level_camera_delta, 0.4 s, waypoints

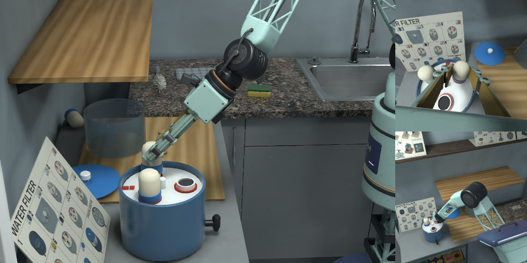R -109 728 1348, -68 73 -5, 11 18 98, 51. Camera 946, 0 45 90, 100 0 0

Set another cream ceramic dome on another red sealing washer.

R500503496500500500486
